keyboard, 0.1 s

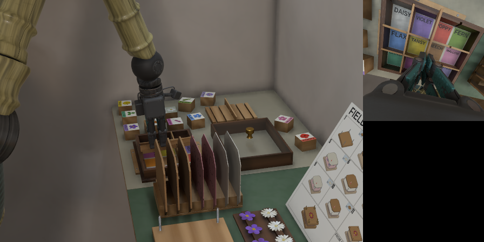R -95 770 1479, 7 100 1, 19 0 -98, 3. Base. Camera 832, -2 43 90, 100 4 0

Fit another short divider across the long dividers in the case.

> f2 j1 x3
